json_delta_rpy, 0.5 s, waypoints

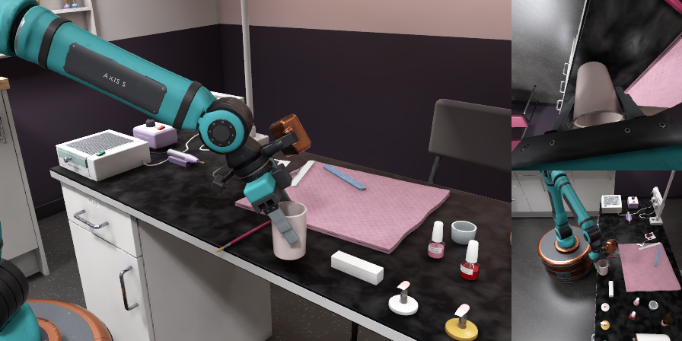R 718 -117 79, 49 -9 -87, 18 98 0, 65. Camera 635 -939 529, 2 93 -38, 100 -4 -5

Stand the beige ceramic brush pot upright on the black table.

{"arm": {"position": {"x": 0.2, "y": 6.1, "z": 10.9}, "rotation": {"roll": 0.0, "pitch": 0.0, "yaw": 0.3}, "grip": 0.45}}
